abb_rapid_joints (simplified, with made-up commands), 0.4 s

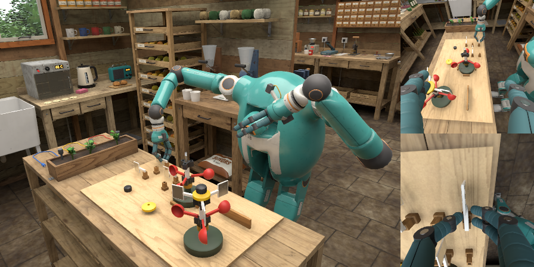R joints 49 99 -62 113 99 -58 -154, 349 -415 60, 2 15 -99, -100 1 -2, 13, tips 0 -16 145, 12 14 147, -12 15 146. L joints 59 59 -4 105 -66 93 -125, 428 171 384, 7 -78 -62, -99 0 -11, 126, tips 0 75 145, 12 -74 147, -12 -74 147. Torso joints 478. Base. Camera 1182 685 715, -66 -66 -36, -70 72 -3
T_ROB_R: MoveAbsJ [48.6,99.2,-62.3,113.4,98.7,-58.2,-154.4], v10, fine, tool0;
T_ROB_R: g_MoveTo 12.8;
T_ROB_R: Set_thumb [0.0,-15.6,145.2];
T_ROB_R: Set_index [11.5,13.8,146.6];
T_ROB_R: Set_middle [-11.5,14.9,146.3];
T_ROB_L: MoveAbsJ [59.2,59.4,-3.8,104.6,-66.0,92.9,-124.8], v10, fine, tool0;
T_ROB_L: g_MoveTo 126.1;
T_ROB_L: Set_thumb [0.0,75.1,145.4];
T_ROB_L: Set_index [11.5,-74.1,146.5];
T_ROB_L: Set_middle [-11.5,-74.1,146.5];
Set_torso [478.2];
Set_base [0.0,0.0,0.0];

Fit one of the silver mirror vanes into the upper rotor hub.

T_ROB_R: g_MoveTo 0.0;
T_ROB_R: Set_thumb [0.0,-9.8,145.4];
T_ROB_R: Set_index [11.5,7.1,146.8];
T_ROB_R: Set_middle [-11.5,7.4,146.7];
Set_base [0.1,0.0,0.0];
